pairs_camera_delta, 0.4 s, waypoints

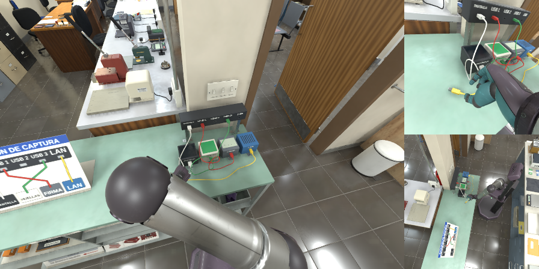R -137 210 827, -35 42 84, 50 -67 55, 14, tips 15 26 124, 15 67 125, 6 43 74, -10 40 66, -21 40 59. Base. Camera 1685, 0 -64 -77

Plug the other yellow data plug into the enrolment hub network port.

position x=-29 y=+22 z=+46 rotation rx=-0.1 ry=-1.9 rz=-1.8 grip=-1 thumb thumb_x=+0 thumb_y=+0 thumb_z=+0 index index_x=+0 index_y=-1 index_z=+0 middle middle_x=+0 middle_y=+0 middle_z=+0 ring ring_x=+0 ring_y=+0 ring_z=+0 little little_x=+0 little_y=+0 little_z=+0 | base forward=+0 left=+0 turn_left=+0.0
